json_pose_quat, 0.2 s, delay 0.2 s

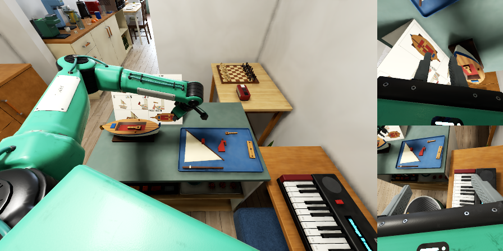R 382 -438 436, 52 55 -66, 60 -78 -18, 110. L 580 282 177, 15 46 -88, -95 30 -1, 33. Base. Head 23 48. Camera 127 29 685, 61 26 -74, 39 -92 0
{"right": {"position": [0.382, -0.438, 0.436], "rotation": [0.207, -0.873, -0.258, -0.358], "gripper": 0.110}, "left": {"position": [0.580, 0.282, 0.177], "rotation": [0.203, -0.574, 0.780, 0.144], "gripper": 0.033}, "base": [0.000, 0.000, 0.000], "head": [0.401, 0.837]}

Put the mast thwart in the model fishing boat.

{"right": {"rotation": [0.207, -0.873, -0.258, -0.359]}, "left": {"position": [0.599, 0.182, 0.168], "rotation": [0.229, -0.489, 0.832, 0.128]}}
